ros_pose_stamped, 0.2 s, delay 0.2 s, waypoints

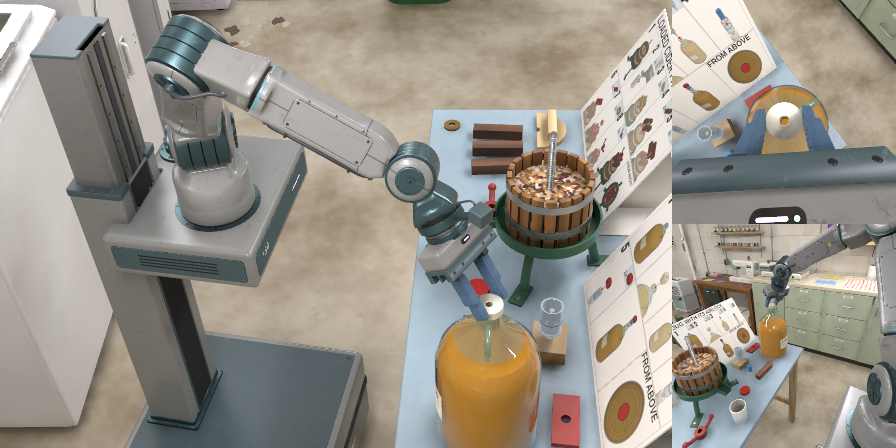R 615 -305 304, 51 -24 -82, -42 -91 0, 40. Camera 724 -1228 1296, -25 70 -66, 96 25 -9
pose: {position: {x: 0.6149, y: -0.3049, z: 0.3036}, orientation: {x: 0.933, y: -0.206, z: 0.289, w: 0.064}}
gripper: {position: 0.0396}

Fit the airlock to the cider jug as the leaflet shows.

pose: {position: {x: 0.6149, y: -0.3048, z: 0.2896}, orientation: {x: 0.937, y: -0.206, z: 0.276, w: 0.062}}
gripper: {position: 0.0000}
